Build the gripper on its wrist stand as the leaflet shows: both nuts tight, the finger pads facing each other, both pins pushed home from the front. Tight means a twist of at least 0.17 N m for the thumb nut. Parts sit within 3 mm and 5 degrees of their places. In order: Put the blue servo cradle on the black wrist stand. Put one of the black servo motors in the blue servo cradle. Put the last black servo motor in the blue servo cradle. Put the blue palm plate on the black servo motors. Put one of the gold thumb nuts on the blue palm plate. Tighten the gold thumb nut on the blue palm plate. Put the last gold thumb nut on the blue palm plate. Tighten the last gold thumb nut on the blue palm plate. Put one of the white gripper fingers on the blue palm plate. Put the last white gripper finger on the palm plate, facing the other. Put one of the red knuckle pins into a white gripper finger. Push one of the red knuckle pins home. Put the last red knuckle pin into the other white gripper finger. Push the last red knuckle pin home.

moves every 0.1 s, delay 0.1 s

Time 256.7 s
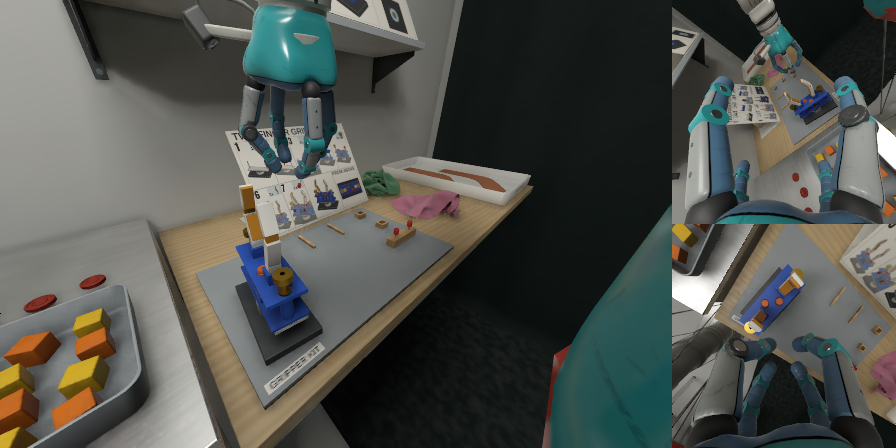C528 R490512318488598517583500556027t500480623i521500623m500520623r479500623e559449343 L427477275566546560567500426126t500573623i573500623m500427623r427500623e385501189 E458528

R537501537499500497500t500508497i489500495m500489495r511500495e549499492
R537502538499500497500t500496502i505500502m500505503r495500502e544499489
R536502538498500497500m500506503e539498487
R536502538498500497500
R535501537499500498500t500498501i503500502r497500502
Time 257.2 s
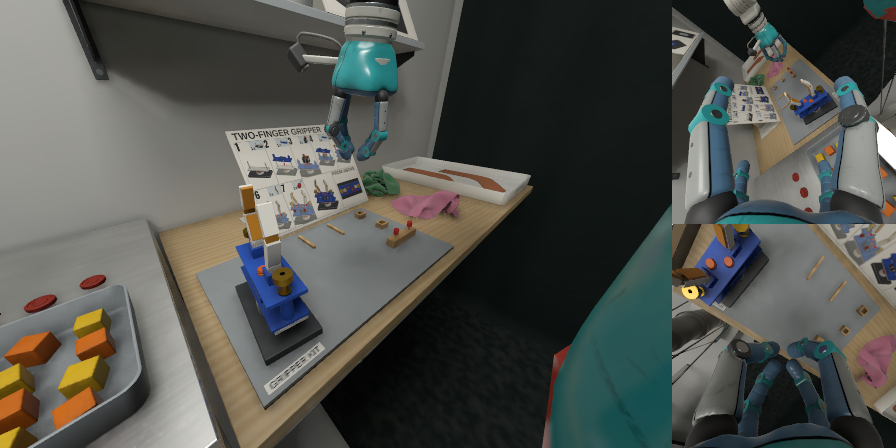C528 R510514339493599513583498556019t500483622i516500621m500515622r484500621e585449338 L427477275566546560567500426126t500573623i573500623m500427623r427500623e385501189 E458528

R535504535499500498500i501500501
R532508533499500497500
R527515528
R521521522499500499500
R516529516
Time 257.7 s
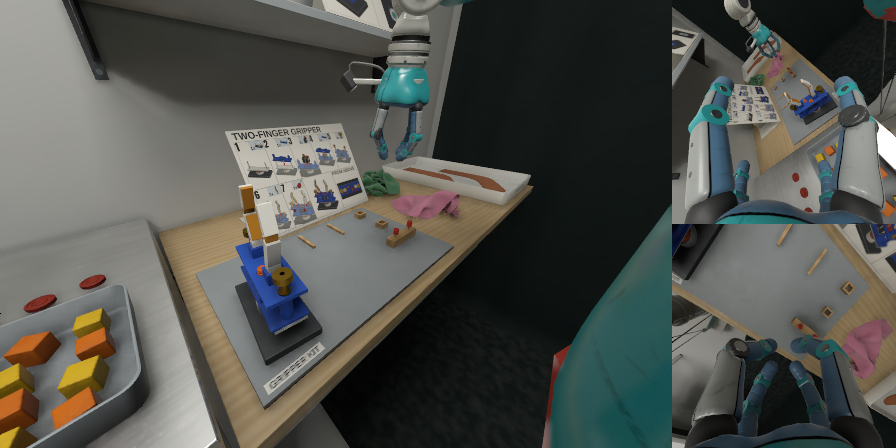C528 R528518358497599511583496556025t500481623i519500623m500519623r481500623e597450332 L427477275566546560567500426126t500573623i573500623m500427623r427500623e385501189 E458528

R512535512
R509538509
R508539508
R508539508
R508538508e491511507
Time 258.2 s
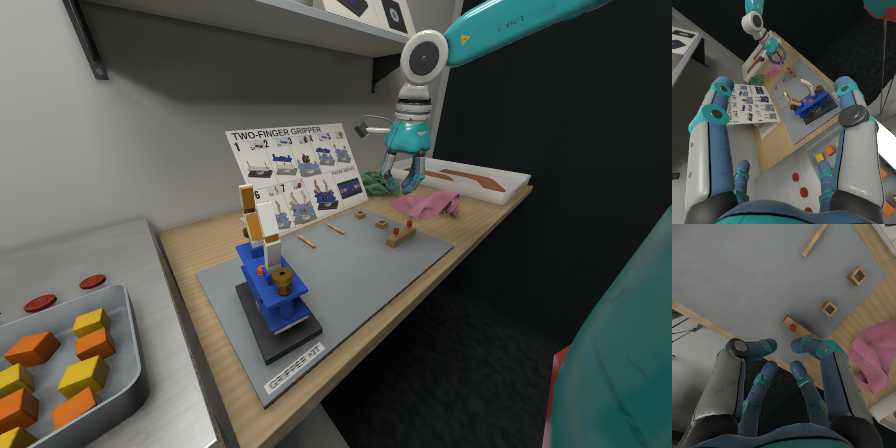C528 R535538365498599510582496557025t500481623i519500623m500519623r481500623e597456334 L427477275566546560567500426126t500573623i573500623m500427623r427500623e385500189 E458528

R507533507e493512506
R506526506e494512505
R505519503
R503512502
R502505501
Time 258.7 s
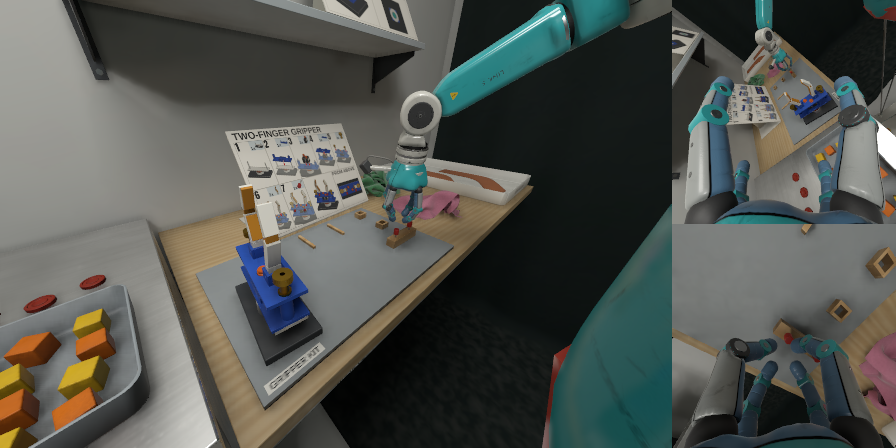C528 R538555368498599511582496557025t500481623i519500623m500519623r481500623e593462337 L427477275566546560567500426126t500573623i573500623m500427623r427500623e385501189 E458528

R501500500
hold
hold
hold
R500501501498500500500
R501504503496500500500
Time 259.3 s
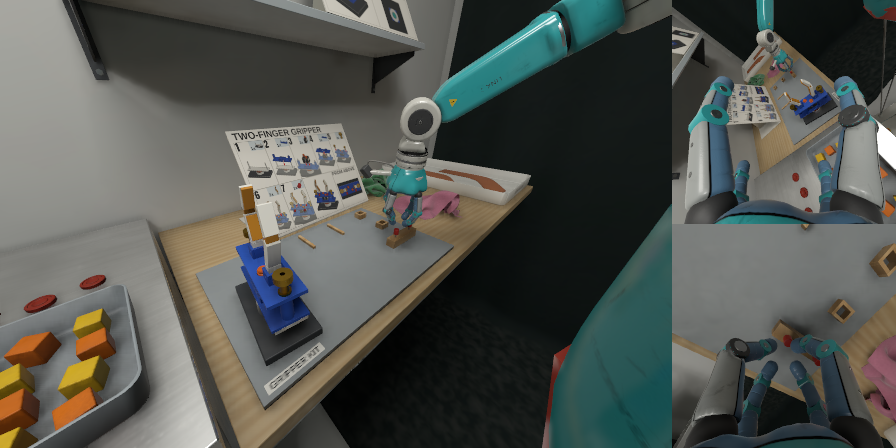C528 R539557369498599510582496557025t500481623i519500623m500519623r481500623e593463337 L427477275566546560567500426126t500573623i573500623m500427623r427500623e385501189 E458528

R501507503495500499500
R501509503495500499500
R501511504496500499500
R501512504496500499500
R501511502
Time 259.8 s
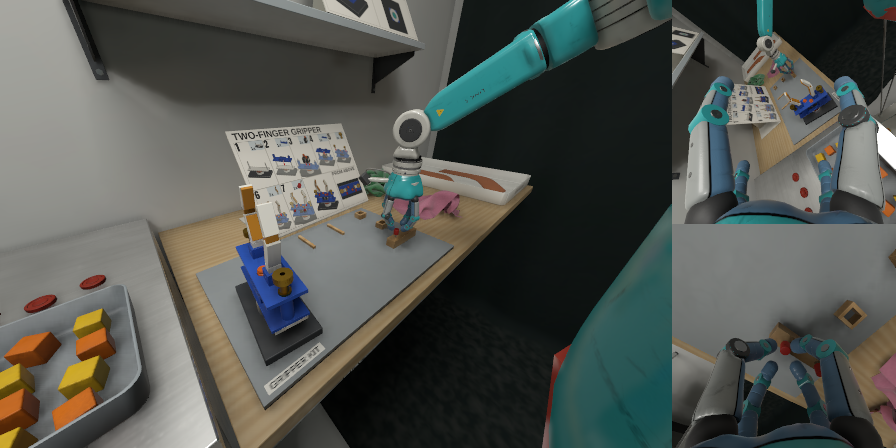C528 R539563371500600502582499557025t500481623i519500623m500519623r481500623e590466339 L427477275566546560567500426126t500573623i573500623m500427623r427500623e385501189 E458528

R501508500499500500500
R501505499
R500502499
hold
hold
